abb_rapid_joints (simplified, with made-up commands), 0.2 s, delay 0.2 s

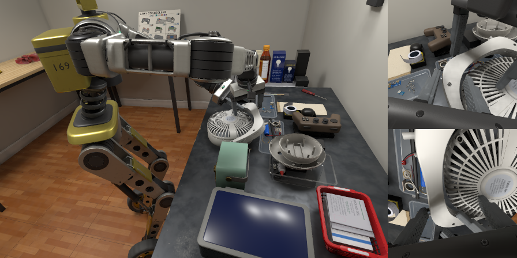R joints 89 39 -107 90 -92 58 146, 514 -148 851, 17 19 -97, -98 8 -16, 88. L joints 57 20 -89 88 -1 -26 -132, 526 -97 842, 63 -67 -39, -78 -55 -30, 41. Torso joints 394. Base. Camera 160 -799 1271, 17 80 -57, 96 -26 -8
T_ROB_R: MoveAbsJ [89.2,38.5,-106.9,90.4,-91.9,57.8,146.4], v10, fine, tool0;
T_ROB_R: g_MoveTo 88.4;
T_ROB_L: MoveAbsJ [56.7,19.5,-89.4,87.7,-1.0,-25.8,-132.4], v10, fine, tool0;
T_ROB_L: g_MoveTo 41.0;
Set_torso [393.6];
Set_base [0.0,0.0,0.0];

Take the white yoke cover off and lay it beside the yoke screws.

T_ROB_R: MoveAbsJ [88.4,38.5,-107.7,90.8,-94.1,56.0,147.6], v40, fine, tool0;
T_ROB_R: g_MoveTo 88.7;
T_ROB_L: MoveAbsJ [56.8,19.5,-89.4,87.5,-0.9,-25.5,-132.4], v10, fine, tool0;
T_ROB_L: g_MoveTo 34.7;
